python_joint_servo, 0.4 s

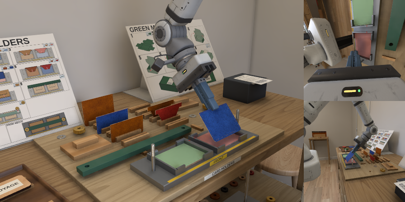R joints 3 38 109 6 75 -85, 421 5 931, -66 13 -74, 73 -15 -67, 0. Torso joints 524. Base. Camera 101 644 1191, 59 -74 -33, -79 -62 -2
arm.servo_j([0.049, 0.660, 1.910, 0.104, 1.301, -1.480])
arm.gripper.move(0.000)
torso.move(0.524)
base.move(0.000, 0.000, 0.000)

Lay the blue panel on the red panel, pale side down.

arm.servo_j([0.046, 0.682, 1.933, 0.108, 1.255, -1.483])
